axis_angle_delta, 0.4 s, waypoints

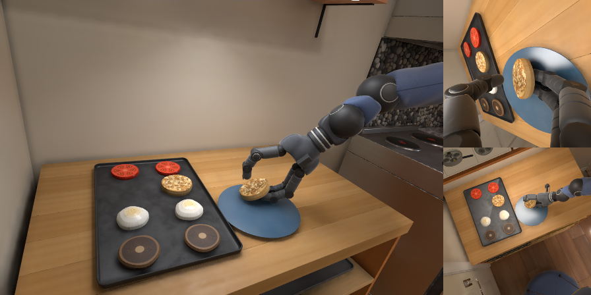R 688 -336 932, 49 41 -77, -59 -50 -64, 48, tips 0 -37 171, 15 33 173, -15 33 174. Base. Camera 403 183 1282, 58 -71 -41, -72 -67 14

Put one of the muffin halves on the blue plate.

position: -0.1 0.0 0.1; rotation: -0.64 0.77 0.00 16.7; gripper: 12.6; thumb: 0.0 -3.6 0.5; index: 0.0 4.4 0.4; middle: 0.0 4.6 0.3
base: 0.0 0.0 0.0
